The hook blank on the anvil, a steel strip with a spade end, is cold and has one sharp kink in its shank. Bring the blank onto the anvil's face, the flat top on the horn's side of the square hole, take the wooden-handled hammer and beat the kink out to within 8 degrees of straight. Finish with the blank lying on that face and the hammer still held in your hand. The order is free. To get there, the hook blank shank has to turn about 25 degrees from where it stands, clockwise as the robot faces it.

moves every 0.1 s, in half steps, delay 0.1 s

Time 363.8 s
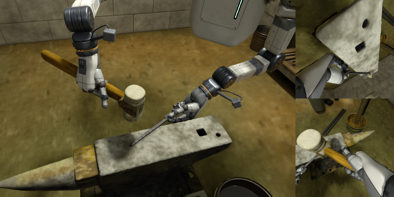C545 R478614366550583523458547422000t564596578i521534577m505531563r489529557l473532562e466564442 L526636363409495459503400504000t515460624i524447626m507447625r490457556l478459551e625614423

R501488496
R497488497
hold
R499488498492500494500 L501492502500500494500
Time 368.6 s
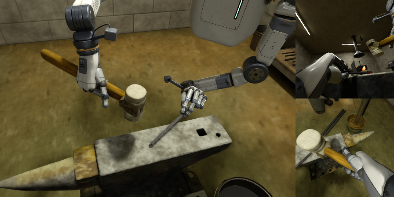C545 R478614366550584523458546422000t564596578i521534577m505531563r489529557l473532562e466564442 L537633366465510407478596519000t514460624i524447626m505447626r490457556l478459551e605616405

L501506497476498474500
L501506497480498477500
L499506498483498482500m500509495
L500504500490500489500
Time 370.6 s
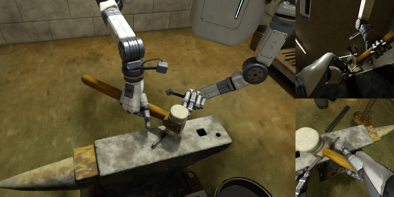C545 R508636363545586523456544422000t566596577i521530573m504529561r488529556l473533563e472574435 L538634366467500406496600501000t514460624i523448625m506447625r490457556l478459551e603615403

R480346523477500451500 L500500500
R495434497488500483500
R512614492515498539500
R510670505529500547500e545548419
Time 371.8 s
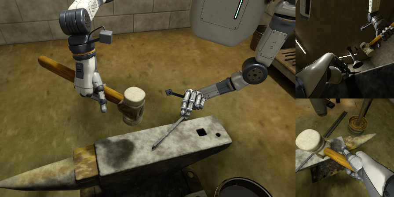C545 R473614360551583523459547422000t564597578i521534577m505531563r489529557l473532562e467564436 L538634365467500406496600501000t514460624i524447625m506447625r490457556l478459551e603615403

hold
hold
hold
hold
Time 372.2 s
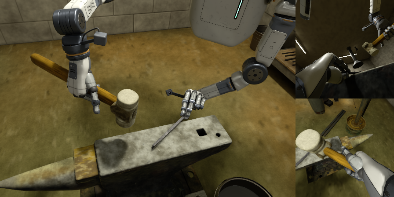C545 R472614360549584523459546422000t564597578i521534577m505531563r489529557l473532562e467564436 L538634365467500406496600501000t514460624i524447625m506447625r490457556l478459551e603615403

hold
R499490498
hold
hold
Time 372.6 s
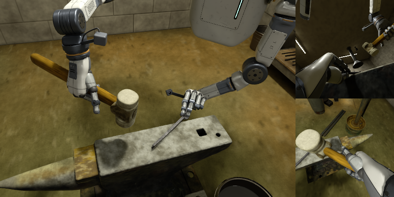C545 R472614360549584523458546422000t564596578i521534577m505531563r489529557l473532562e468564436 L538634365467500406496600501000t514460624i524447625m506447625r490457556l478459551e603615403

R563488506488500483500
R626484517482500472500e489512537
R655482522479496469500
R640502520482500477500
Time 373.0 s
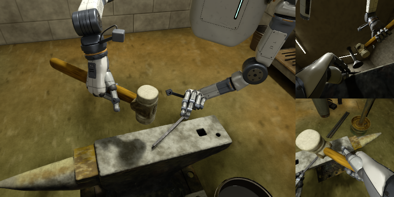C545 R494613363559579519464546419000t564596578i521534577m505531563r489529557l473532562e466566442 L538634365467500406496600501000t514460624i524447625m506447625r490457556l478459551e603615403

R592596511502500512500
R538700500526502550500
R506640500518502536500e536540437
R494442508487498481500
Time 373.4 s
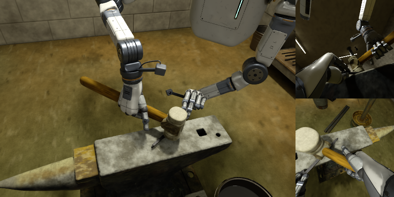C545 R506635362545586524456544422000t566596577i521530573m505529561r488529556l473533563e472574433 L538634366467500406496600501000t515460624i523448625m506447625r490457556l478459551e603615403

R484348522477498451500
R495434497485500482500
R512608492512498536500
R508668506528498545500e544548424
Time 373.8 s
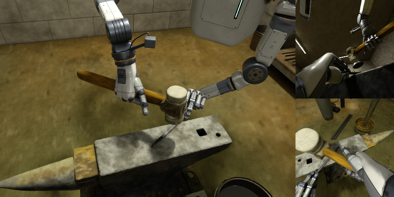C545 R505632364548585524458546422000t564597578i521533576m505530563r489529556l473532562e470573436 L538634366467500406496600501000t515460624i524447625m506447625r490457556l478459551e603615403

R496478501495500491500e496490499
R482348529477498451500e459454573
R437336500474500460500 Lt501483493i498510496
R376402476487498494500 L501498502
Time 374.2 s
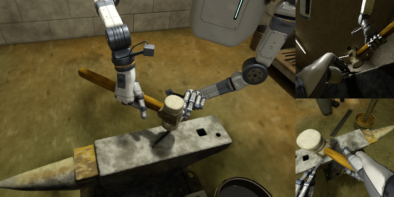C545 R501613363561577516465544417000t565596578i521533576m505530563r489529557l473532562e466567443 L538634366467500406496600501000t515460624i524447626m506447625r490457556l478459551e604615403

R330490479508500518500
R347500478509500520500 L498500501
R416488488501500510500
hold
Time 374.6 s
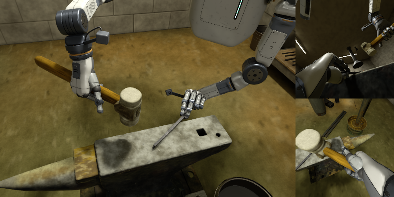C545 R472613360550583523459546422000t564597578i521534577m505531563r489529557l473532562e467564436 L537634366467500406496600501000t515460624i524447625m506447625r490457556l478459551e603615403

hold
R499490498
R497490499
hold
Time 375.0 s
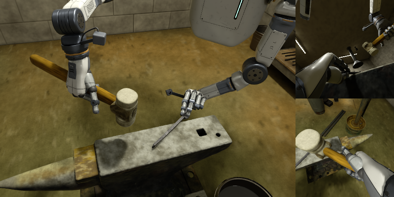C545 R472613360549584523459546422000t564597578i521534577m505531563r489529557l473532562e467564436 L538634366467500406496600501000t515460624i524447625m506447625r490457556l478459551e603615403

hold
L501496502507500502500
R500490500494500494500 L499494503515500506500
L499492503520498514500
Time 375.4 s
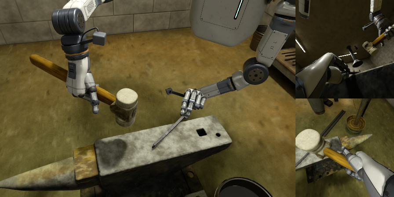C545 R472613360549584523458546422000t564597578i521534577m505531563r489529557l473532562e467564436 L537634366467505406494600507000t515460624i524447625m506447625r490457556l478459551e605615403

L501492502523498524500
L499492503524500526500
L499492503524498526500
L499494503526498527500
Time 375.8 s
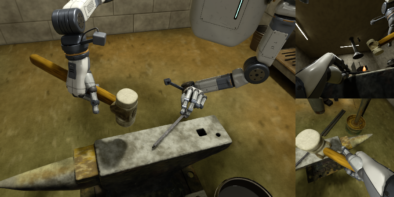C545 R472613360549584524459547422000t564597578i521534577m505531563r489529557l473532562e467564436 L537633366466515407476594524000t515460624i524448625m506447625r490457556l478459551e605616405

L497494503526498527500
L496494501524498528500
L496494499522498526500
L497494499524498526500
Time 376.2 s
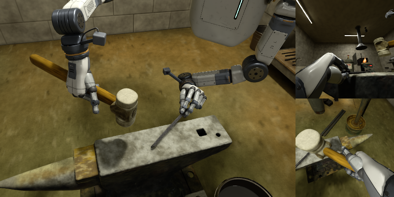C545 R472613360549584524459547422000t564597578i521534577m505531563r489529557l473532562e467564436 L536632366463526411458581541000t515460624i524448625m506447625r490457556l478459551e605616408

L497494499524498528500
L497494499524498526500
L496494499525498525500
L496492499527496525500
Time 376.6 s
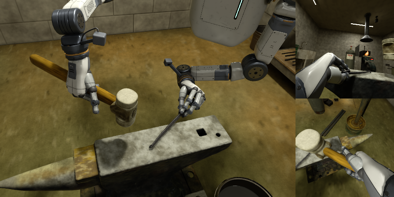C545 R472613360549584524459547422000t564597578i521534577m505531563r489529557l473532562e467564436 L535631366458535416443562554000t515460624i524448625m506447625r490457556l478459551e606616410

L497490499527496523500
L497490499527496523500
L497490497529496522500
L497490497529496522500
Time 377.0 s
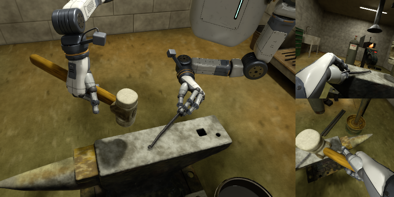C545 R472613360549584524459547422000t564597578i521534577m505531563r489529557l473532562e467564436 L534630366454545423432538563000t515460624i524448625m506447625r490457556l478459551e606616413

L497488499528496520500
L497488499528496520500
L497490497529496522500e497500499
L497490497529496522500e496500489
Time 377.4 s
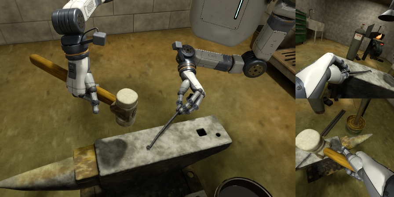C545 R472613360549584524459547422000t564597578i521534577m505531563r489529557l473532562e467564436 L533628365448553433426513567000t515460624i524448625m506447625r490457556l478459551e606616414

L497490497529494522500e495500491
L497492499528494520500e494500489
L497492499529494522500e496500487
L497494497525494523500e499500496
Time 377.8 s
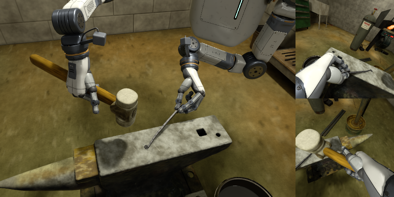C545 R472614360549584524459547422000t564597578i521534577m505531563r489529557l473532562e467564436 L532626365442558443424486563000t515460624i524448625m506447625r490457556l478459551e605616412

L497496497524494526500
L497500497522494528500e505500496
L497500497522492528500e508500485
L495500497522494528500
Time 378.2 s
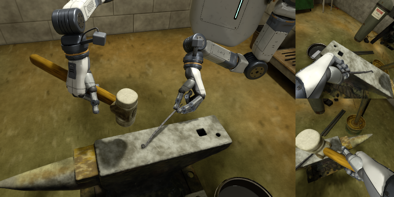C545 R472613360549584524459547422000t564597578i521534577m505531563r489529557l473532562e467564436 L530626364433554449426460555000t515460624i524448625m506447625r490457556l478459551e606616411

L496500499522494528500e511500490
L497502499522494526500e513500483
L497500497522494526500e513500489
L495500497522494528500e513502496
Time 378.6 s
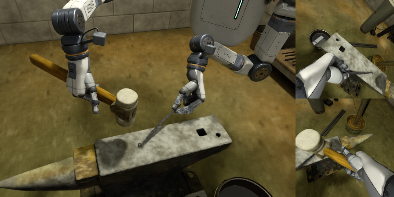C545 R472613360549584524459547422000t564597578i521534577m505531563r489529557l473532562e467564436 L529626364424547455435437542000t515460624i524448625m506447625r490457556l478459551e608616409

L496502499522494528500
L496502499522494526500t500483493m500510495
L496500499520494527500e514500510
L496504499520494529500
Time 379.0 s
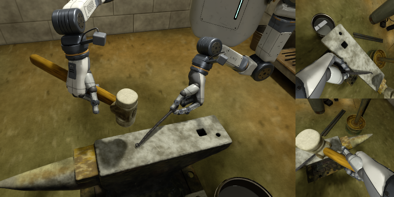C545 R472613360549584524459547422000t564597578i521534577m505531563r489529557l473532562e467564436 L527627364417538458449419527000t515460624i524448625m507447625r490457556l478459551e611617411

L495510497519494532500
L496514499517494530500
L496516499515496531500
L495516497513496533500
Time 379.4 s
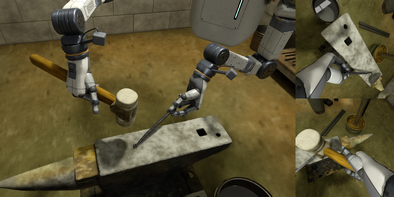C545 R472613360549584524459547422000t564597578i521534577m505531563r489529557l473532562e467564436 L526629363412524459468406513000t515460624i524448625m507447625r490457556l478459551e616616415

L495520497512498534500e530496526
L497526499508498535500
L500528500505498534500
L500524500503500528500e523494520
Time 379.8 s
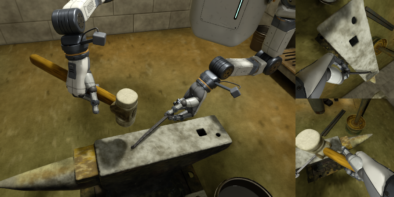C545 R472613360549584524459547422000t564597578i521534577m505531563r489529557l473532562e467564436 L525634363409504458494400505000t515460624i524448625m507447625r490457556l478459551e623615420

L500516500503502522500e510496518
L500508500e504498511
L500502500499500503500e501500502
hold
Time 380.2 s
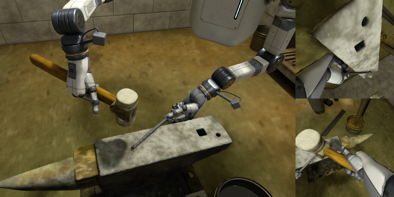C545 R472613360549584524459547422000t564597578i521534577m505531563r489529557l473532562e467564436 L525636362409495459504400504000t515460624i524448625m507447625r490457556l478459551e624615422

hold
hold
hold
L501496502
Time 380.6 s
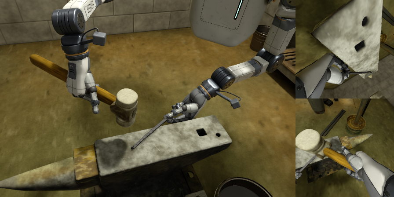C545 R472613360549584524459547422000t564597578i521534577m505531563r489529557l473532562e467564436 L525636362409495459503400504000t515460624i524448625m507447625r490457556l478459551e624615422

hold
Lt501482493
hold
hold
